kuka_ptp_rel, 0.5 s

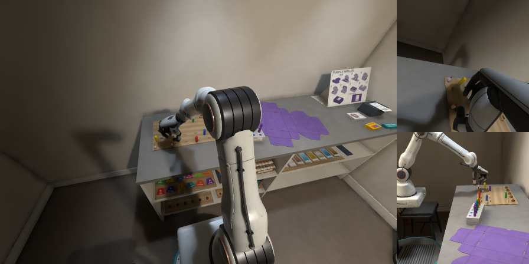R joints -4 25 103 39 40 -93, 665 155 865, 1 0 -100, 64 77 0, 18, tips 25 39 155, 24 94 157, 9 61 105, -14 57 94, -30 56 84. Torso joints 448. Base. Camera 22 137 1519, 70 -17 -69, -24 -97 0

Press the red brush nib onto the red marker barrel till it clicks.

PTP_REL {A1 -0.10, A2 0.83, A3 0.30, A4 1.48, A5 -0.91, A6 -1.16}
